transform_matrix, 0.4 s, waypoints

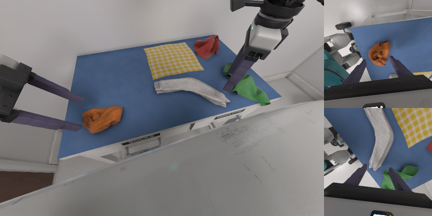R 336 -344 862, 0 0 -100, 71 -71 0, 84. L 372 168 851, -2 -43 -90, 100 -2 -1, 90. Base. Head -19 58. Camera 135 -22 1137, 50 -17 -85, -32 -95 0
right matrix: 0.706 0.709 0.000 0.336 0.709 -0.706 0.004 -0.344 0.003 -0.003 -1.000 0.862; gripper: 0.084
left matrix: 0.008 1.000 -0.020 0.372 0.905 -0.016 -0.426 0.168 -0.426 -0.014 -0.904 0.851; gripper: 0.090
base: 0.000 0.000 0.000
head: -0.327 1.014

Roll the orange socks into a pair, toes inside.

right matrix: 0.706 0.709 0.000 0.336 0.709 -0.706 0.005 -0.344 0.003 -0.003 -1.000 0.862
left matrix: 0.034 0.999 -0.011 0.369 0.923 -0.035 -0.382 0.157 -0.382 0.002 -0.924 0.835; gripper: 0.093
